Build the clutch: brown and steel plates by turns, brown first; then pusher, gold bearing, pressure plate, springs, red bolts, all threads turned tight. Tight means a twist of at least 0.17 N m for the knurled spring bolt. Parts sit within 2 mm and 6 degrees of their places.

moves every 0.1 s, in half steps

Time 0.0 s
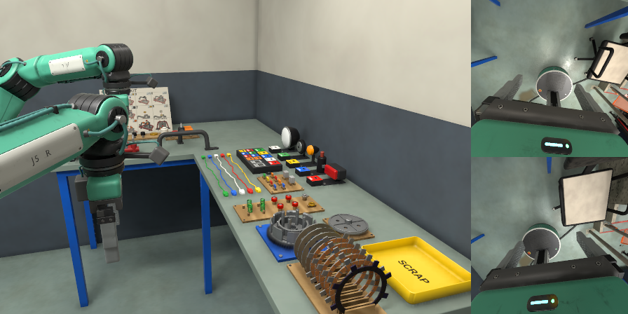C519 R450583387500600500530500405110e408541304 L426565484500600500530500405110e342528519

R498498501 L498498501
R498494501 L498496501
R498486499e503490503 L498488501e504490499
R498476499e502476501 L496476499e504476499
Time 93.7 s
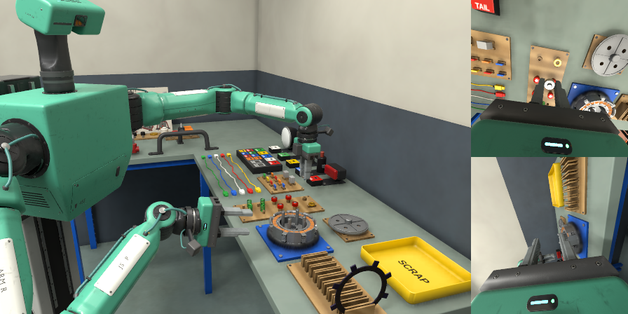C519 R511608448595517527484599496040e416628356 L562614537500600500528500404021e491557597

L468496401
L467498401e533496456
R498498499 L467496401
L467494401
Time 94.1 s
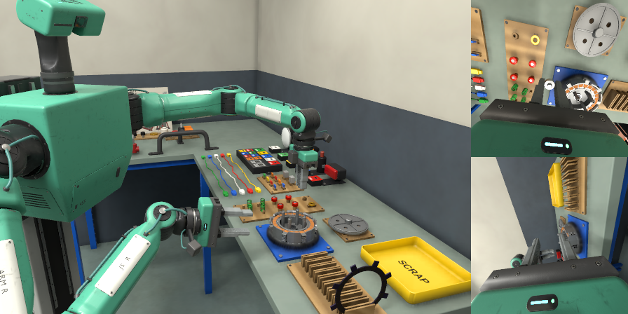C519 R511608448595517527484599496040e417628356 L555614515500600500528500404021e498557588

L468494401
L468496401e533498439
L467498403e532498435
L469504409e529504434
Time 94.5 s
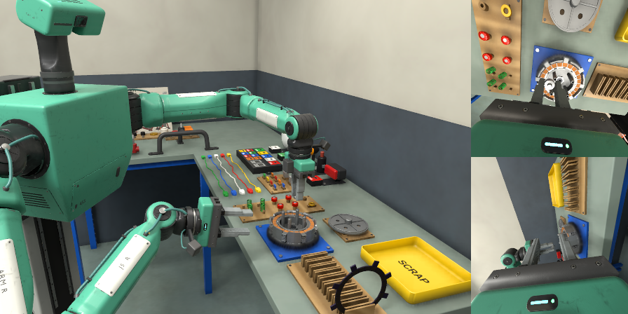C519 R511608448595517527484599496040e416628356 L548613493500600500528500404021e504556575

L479530439e517518458
L491556474e508526477
L497562497
L497552503
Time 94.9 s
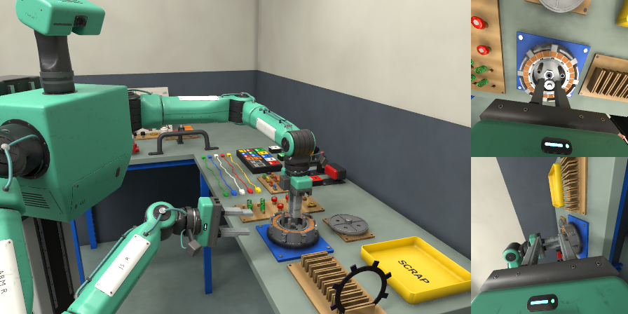C519 R512608448595517527484599496040e416628356 L546623485500600500528500404021e507561569

L496530501
hold
hold
L498498501
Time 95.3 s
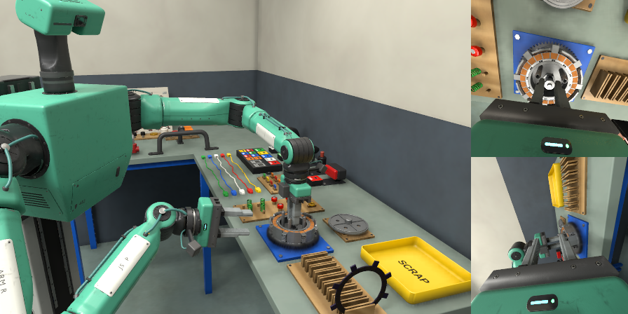C519 R511608448595517527484599496040e416628356 L546627485500600500528500404021e507563569

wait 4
L499498502
hold
hold
hold
L498500501
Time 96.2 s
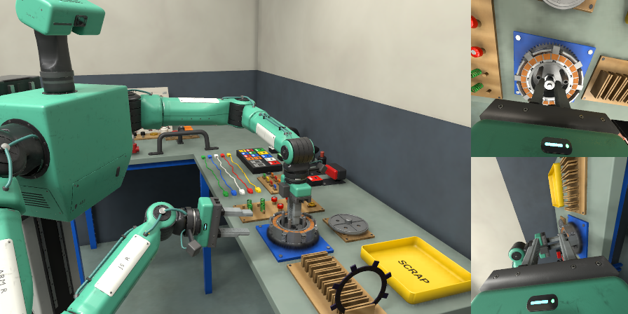C519 R511608448595517527484599496040e416628356 L546628485500600500528500404021e506563570

L498504499
L498508499
L498508501
L498508501
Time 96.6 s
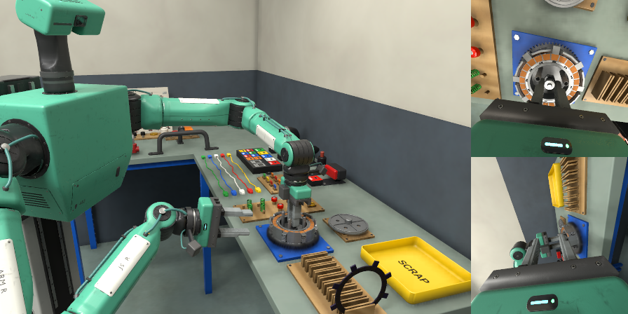C519 R511608448595517527484599496040e416628356 L546629485500600500528500404021e506564569

L498508501
L498508501
L498506501
L498504501
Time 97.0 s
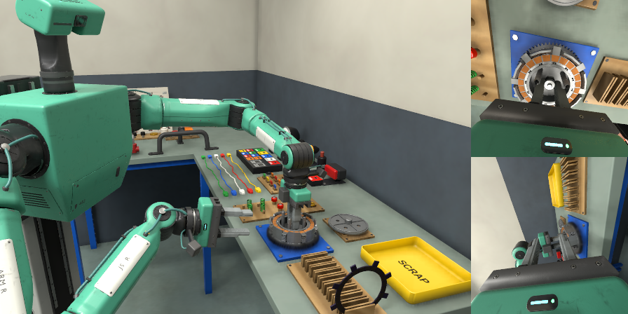C519 R511608448595517527484599496040e416628356 L546631485500600500528500404021e506565569

hold
hold
L498498501
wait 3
L498498501500500500510
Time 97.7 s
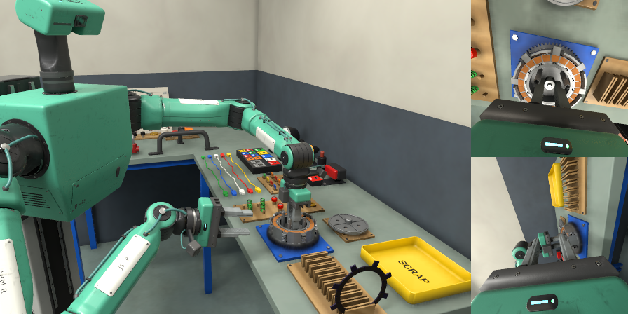C519 R511608448595517527484599496040e416628356 L546631485500600500528500404021e506565569

L498498501500500500508
hold
hold
L498490499
